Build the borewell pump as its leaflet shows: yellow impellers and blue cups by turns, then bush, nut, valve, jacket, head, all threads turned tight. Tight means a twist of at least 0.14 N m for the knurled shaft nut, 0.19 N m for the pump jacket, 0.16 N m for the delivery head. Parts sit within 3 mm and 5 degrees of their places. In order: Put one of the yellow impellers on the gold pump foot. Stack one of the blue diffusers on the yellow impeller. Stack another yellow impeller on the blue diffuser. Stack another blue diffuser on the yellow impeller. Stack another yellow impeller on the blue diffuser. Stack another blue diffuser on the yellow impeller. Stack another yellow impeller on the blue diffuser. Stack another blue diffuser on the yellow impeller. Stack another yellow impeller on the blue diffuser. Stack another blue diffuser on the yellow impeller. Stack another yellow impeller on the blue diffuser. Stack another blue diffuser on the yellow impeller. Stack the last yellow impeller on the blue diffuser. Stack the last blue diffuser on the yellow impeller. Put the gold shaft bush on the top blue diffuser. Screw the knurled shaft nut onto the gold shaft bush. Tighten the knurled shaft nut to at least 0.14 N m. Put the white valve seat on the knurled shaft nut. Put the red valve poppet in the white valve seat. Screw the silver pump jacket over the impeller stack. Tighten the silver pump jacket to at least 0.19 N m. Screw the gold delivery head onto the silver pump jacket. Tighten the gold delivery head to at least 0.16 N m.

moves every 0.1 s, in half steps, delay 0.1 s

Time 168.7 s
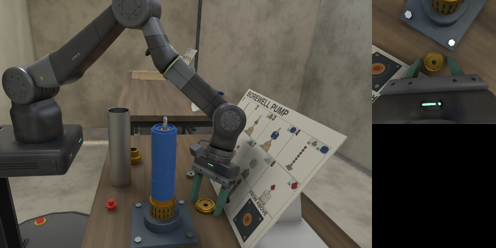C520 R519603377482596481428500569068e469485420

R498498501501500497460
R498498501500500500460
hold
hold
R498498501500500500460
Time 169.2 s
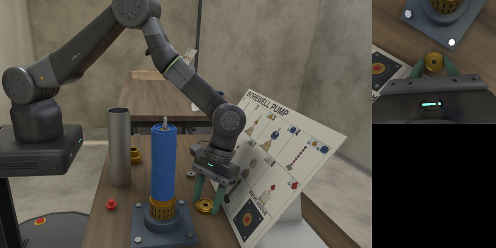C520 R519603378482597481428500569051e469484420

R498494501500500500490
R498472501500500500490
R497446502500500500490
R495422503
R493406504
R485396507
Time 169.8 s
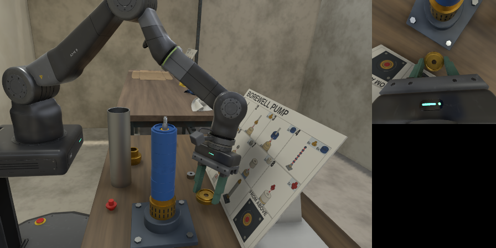C520 R519593378482597481428500569052e465479421

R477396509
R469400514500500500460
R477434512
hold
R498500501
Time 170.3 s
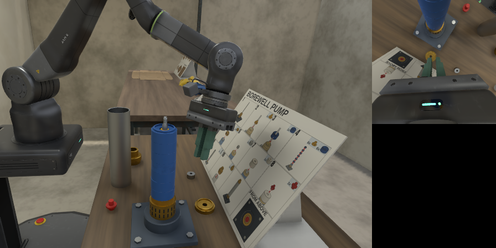C520 R513568380483597481428500569000e452464425

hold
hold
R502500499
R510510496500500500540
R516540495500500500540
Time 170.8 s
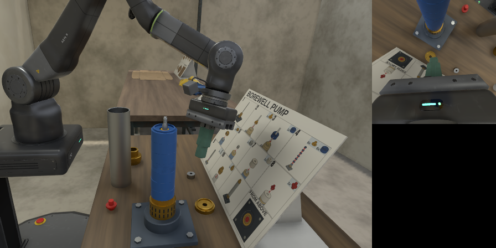C520 R514568380482597482428500569000e453464425

R519570493500500500540
R516580492500500500540
R510574494499500498536
R505558497
R501544502
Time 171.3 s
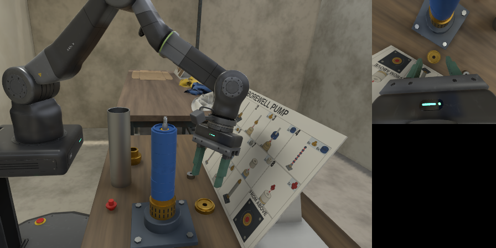C520 R518585378482597482428500570068e462474422

R498524501500500500500
R498506501
hold
hold
R497522502
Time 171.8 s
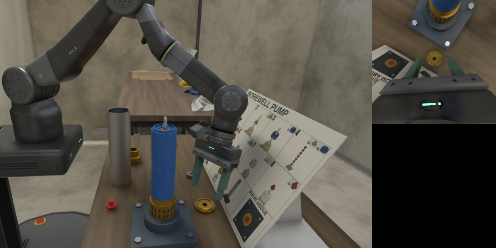C520 R519591378482597481428500570068e464478421

R497544502
R498548501
R498534501
R498522501
R498512501
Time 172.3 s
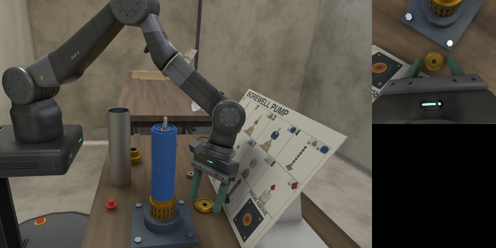C520 R518601378482597482428500570068e468483420

R498506501
hold
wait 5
R500498500
hold
R498498501
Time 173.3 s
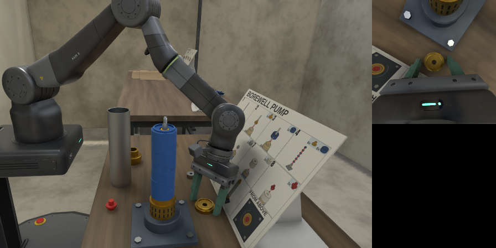C520 R519603378482597481428500570068e468484420

hold
R498496501500500500460
R498498501500500500460
R498498501500500500460
hold
R498498501500500500460
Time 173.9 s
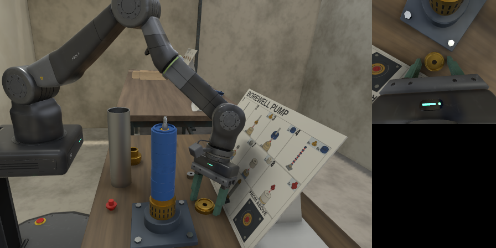C520 R519602378482597482428500570056e468484420

R498498501500500500490
R498494501500500500490
R498474501499500498490
R498448501
R495422503
R493404504
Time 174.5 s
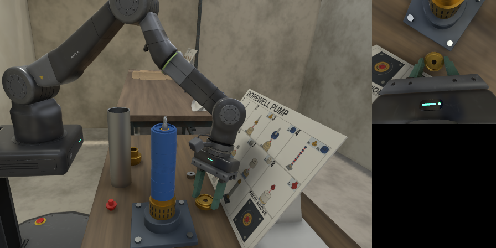C520 R519597377482597481428500569051e466481421

R486396508
R479396511
R469396514
R463398516
R457402517
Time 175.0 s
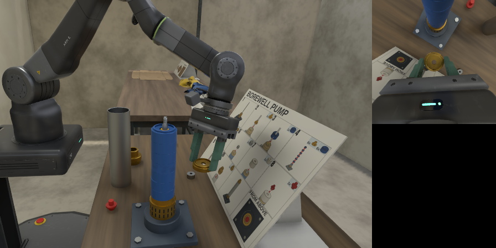C520 R514571380483597481428501569051e454465424

R454404517
R452404513
R450404507
R449406494
R450412477
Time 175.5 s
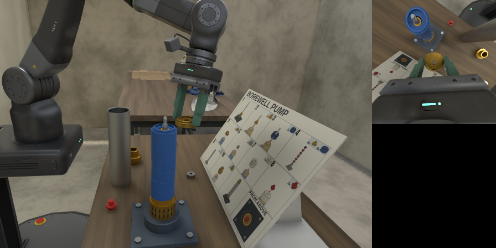C520 R502545383483597481428501569051e436450429

R459430448
R469452423
R481480415
R490504426
R495524454
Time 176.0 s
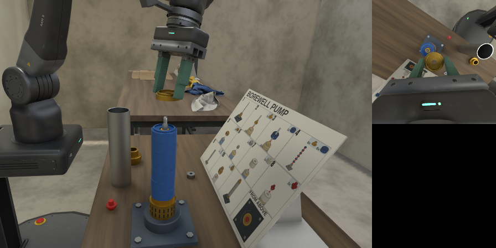C520 R493529368482597482428500570051e427447424

R496532482
R497520499
hold
hold
R498498501
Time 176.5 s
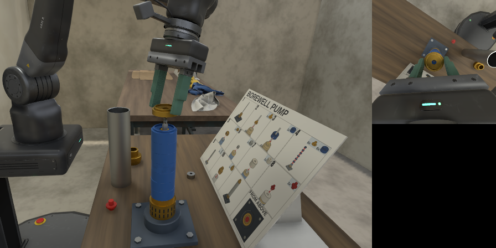C520 R492535361482597481428500570051e430449421

R498500501
R497506502
R497514502
R497518502
R497518502
R498512501
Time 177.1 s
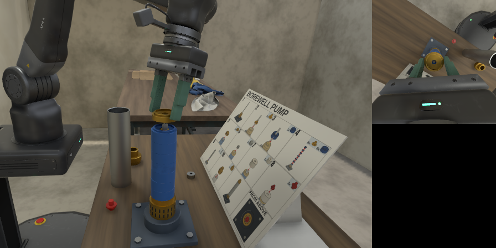C520 R492538361482597481428500570051e431449420

R498508501
R497510502
R497512502
R497512502
R499508503
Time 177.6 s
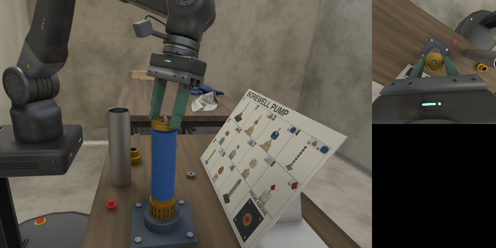C520 R492542361482597481428500569051e432450420

R498504501
R498502501
hold
hold
R498502501500500500514
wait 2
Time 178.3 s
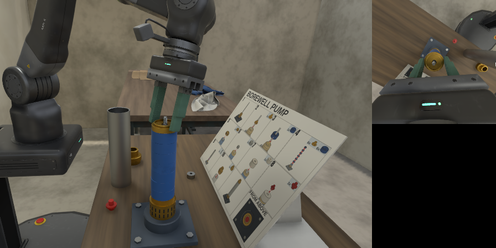C520 R492543361482597482428500569051e433450420

hold
hold
hold
R500484504
R504460510
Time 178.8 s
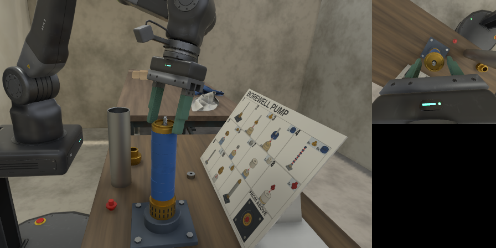C520 R492543361482597482428500569065e433451420

R512448523502496499477
R522452543502488496500
R526484561504480495500
R526530573507474496500
R526566576509470495500
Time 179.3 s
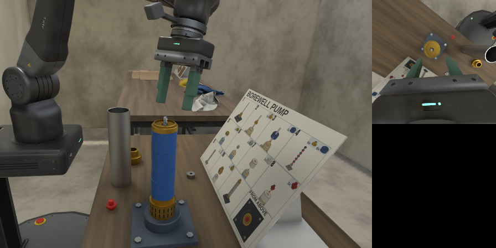C520 R497534370486597482423500563051e430448424

R524580574510468494500
R522580574510466494500
R521582572510466494500
R519582573511466495500
R519582573511466495500
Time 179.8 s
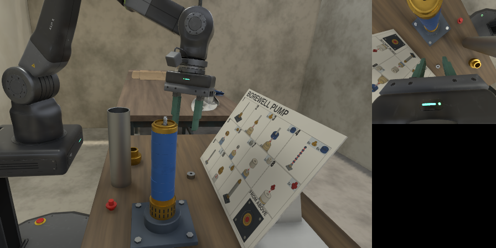C520 R504555389495599488407500537042e435450430

R518584571511466495500
R519584568512468497500
R517580562511472498500
R516576556508476498500
R508568540506482499500
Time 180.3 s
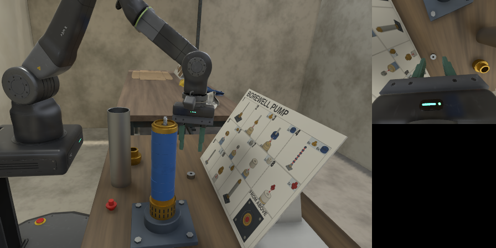C520 R509578408499600497400499508042e446457434

R502556522504490500500
R500536507
R499516503
R498502501
hold
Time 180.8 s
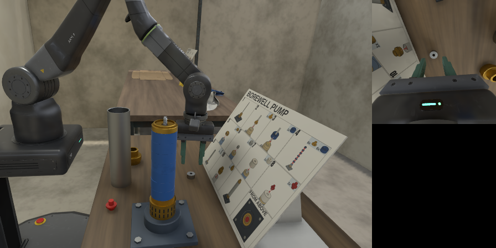C520 R511591414500600500400500499042e453463436

hold
hold
R498522501
R499544503
R501548502500498500500
R500536500
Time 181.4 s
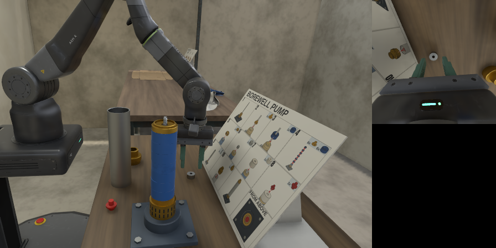C520 R511596414500600500400500499042e456466435

R497524499
R497514502
R498504501
hold
hold
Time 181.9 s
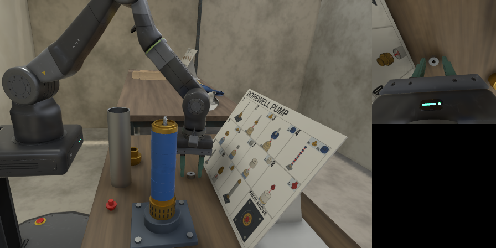C520 R511602414500600500400500498042e460469435

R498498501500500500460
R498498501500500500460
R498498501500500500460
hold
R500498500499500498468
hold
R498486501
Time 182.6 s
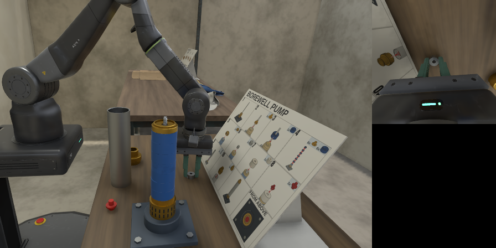C520 R511602414500600500400500498024e460469435

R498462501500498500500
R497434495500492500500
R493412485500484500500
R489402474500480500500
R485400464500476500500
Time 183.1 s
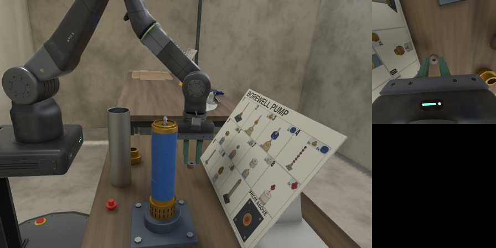C520 R510587412500600500401500490025e452462435

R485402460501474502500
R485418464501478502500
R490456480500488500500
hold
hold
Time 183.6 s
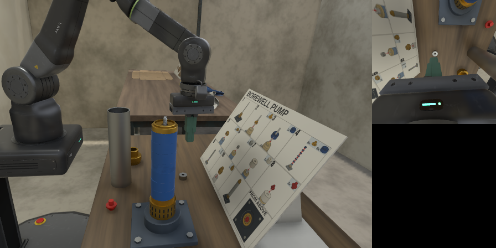C520 R507568404500600500404500473000e440453432

R494500509
R489506516500500500540
R485536526500500500540
R485570528500500500540
R485582528500500500540
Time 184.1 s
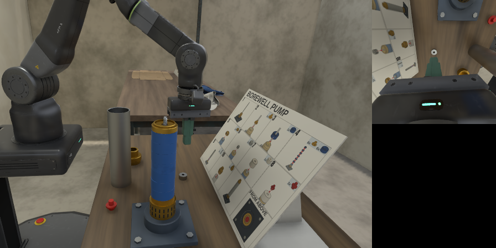C520 R505574407500600500404500473006e440453433

R488574522500500500525
R491560512
R496546505
R497524502
hold
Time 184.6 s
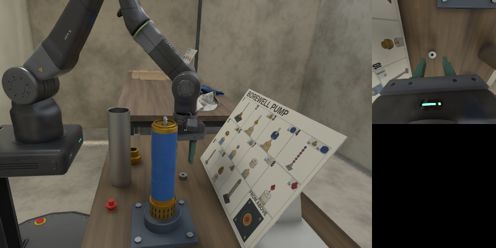C520 R503591411500600500404500473042e450460434

R498498501
hold
hold
R504522502
R508546505
R505548504
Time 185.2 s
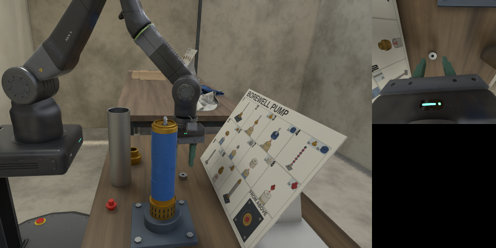C520 R504595411500600500404500473042e451461434

R501536502499500498500
R498522501
R498514501
hold
hold
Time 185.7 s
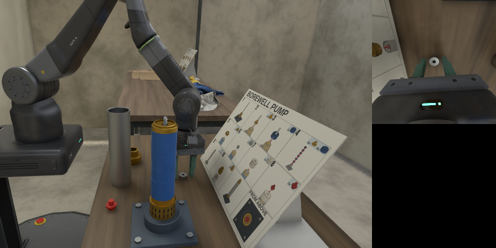C520 R505602412500600500404500473042e457467434

hold
R498498501500500500460
R498498501500500500460
R498500501500500500460
R498500501500500500460
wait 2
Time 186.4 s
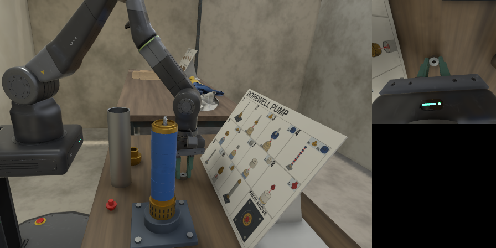C520 R505602412500600500404500473024e457467434

R498486501500498500500
R497462499
R497436495500494500500
R494416487500490500500
R494404478500486500500
R492400468500484500500
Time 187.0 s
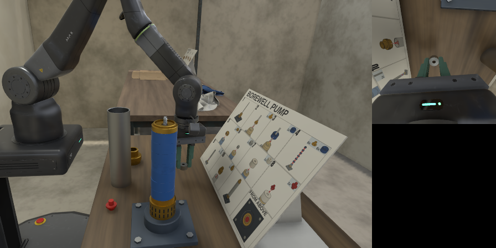C520 R504590410500600500405500468024e450460434

R490400461500482500500
R488402458500482500500
R486404455500482500500
R487406452500480500500
R487408449498480501500
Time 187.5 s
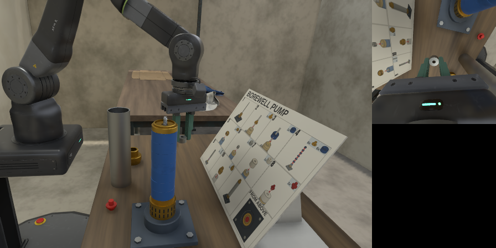C520 R502564400500600500412500453024e434449431

R485410446498480501500
R485414441500480500500
R482420433500480500500
R480430425500482500500
R479440419500484500500
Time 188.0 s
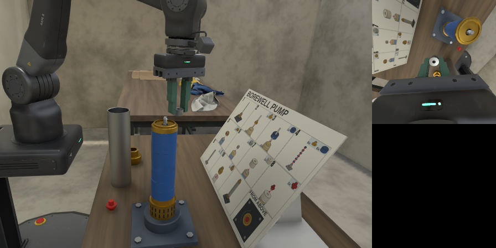C520 R498540384500600500422500437024e425445427

R478456418500484500500
R480476421498486501500
R485500441498492501500
R491522470500496500500
R495524491499498498500
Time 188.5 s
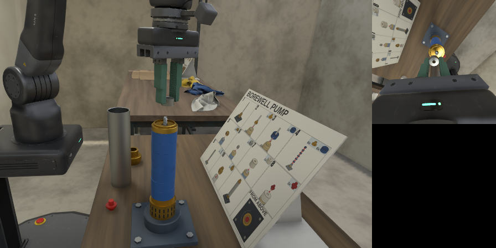C520 R493531363500600500431500428024e424446419

R497512499
R498502501
hold
hold
R498500504
R496504505
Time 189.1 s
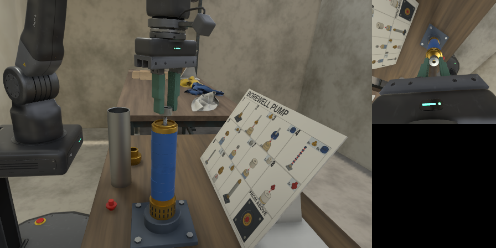C520 R493535362500600500432500427024e425447418

R498506504
R497506502
R498506501
R498506501
hold
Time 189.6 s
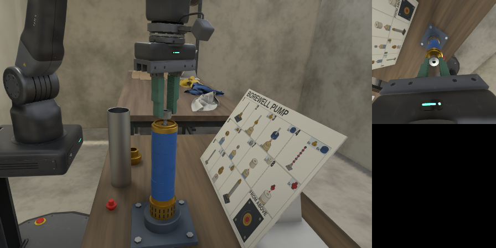C520 R493537362500600500431500427024e425447418

hold
hold
R497506502
R497512502
R498510501
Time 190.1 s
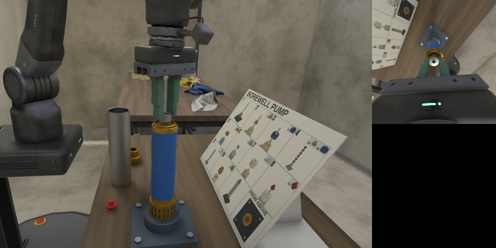C520 R493539362500600500432500427024e426447417

hold
hold
R497504502500546500500
R497504502500592500500
R497504502500610500500
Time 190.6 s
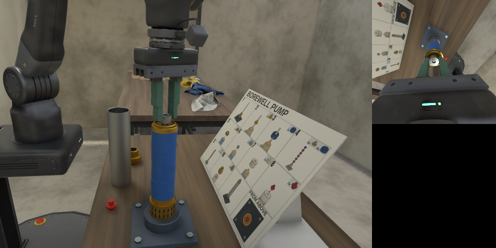C520 R493539362500600500417500444024e426447417

R497504502500612500500
R497502502500612500500
R497502502500612500500
R497502502500612500500
R497502502500612500500
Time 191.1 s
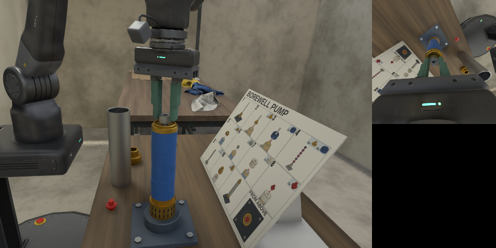C520 R493539362500600500410500543024e426447417

R497502502500612500500
R497502502500612500500
R497502502500612500500
R497502502500612500500
R497502502500612500500
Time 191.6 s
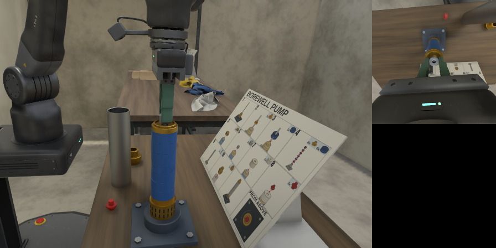C520 R493539362500600500490500600024e426448417

R495502503500614500500
R495502503500614500500
R495502503500612500500
R495502503501612502500
R497502502501612502500
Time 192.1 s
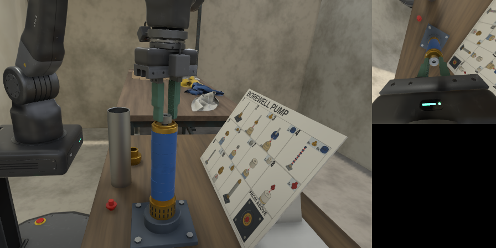C520 R493539362500600500581500559024e426447417

R497502502500612500500
R498502504500612500500
R498502504500612500500
R498502504500612500500
R498502504500612500500
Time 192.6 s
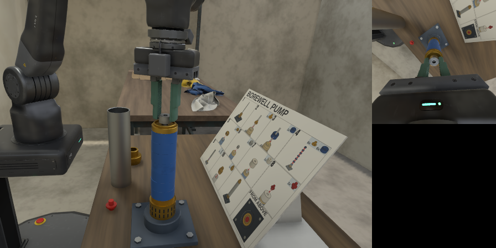C520 R493539362500600500592500461024e426448417

R498502504500614500500
R498502504500614500500
R498502504500612500500
R498502504500612500500
R497502502500604500500
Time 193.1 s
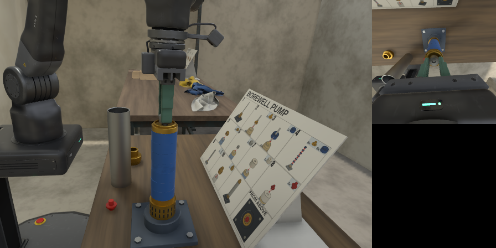C520 R493539362500600500512500401024e426448417

R498500501500566500500
R498500501500526500500
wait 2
R499502503500500500510
R499502503500500500509
hold
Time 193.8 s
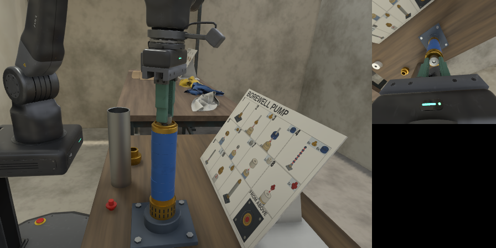C520 R493539362500600500473500404024e426448417

hold
hold
R497498502
R497496502499492498500
R498496501499454498500
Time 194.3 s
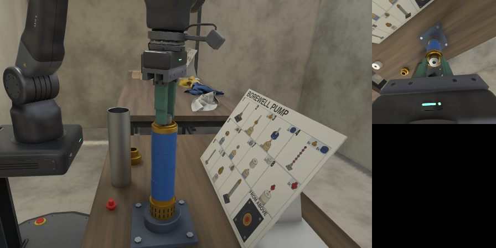C520 R493540362500600500474500404033e426448417

R498498501500412500500
R498498501500392500500
R498498501500390500500
R497498502500390500500
R498498501500388500500
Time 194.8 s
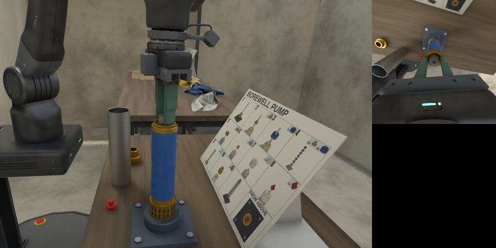C520 R493539362500600500555500416033e426448417

R499498503500388500500
R499498503500388500500
R497498502500388500500
R497498502500390500500
R498498501500390500500
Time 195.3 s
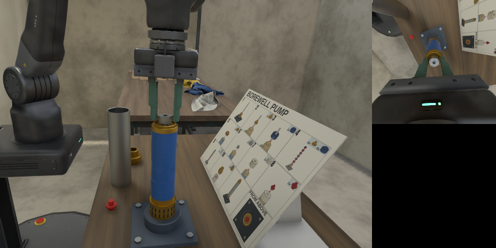C520 R493539362500600500600500505033e426448417

R498500501500388500500
R498500501500388500500
R497498502500388500500
R498498501500388500500
R498498501500390500500
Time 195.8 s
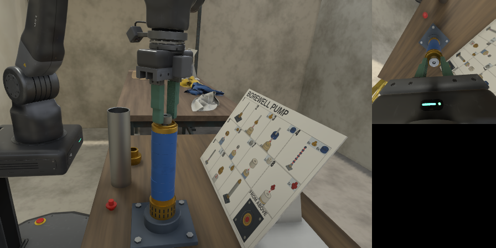C520 R493540362500600500546500589033e426448417

R498498501500390500500
R497498502500388500500
R497498502500388500500
R499498503500390500500
R499498503500390500500
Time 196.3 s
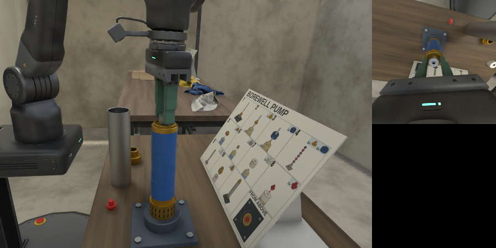C520 R493540362500600500446500584033e426448417

R498498501500396500500
R498498501500434500500
R498498501500476500500
hold
R497498502499500498467
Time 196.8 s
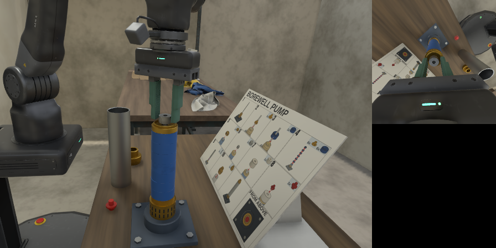C520 R493539362499600500408500539033e426448417

hold
hold
hold
hold
hold
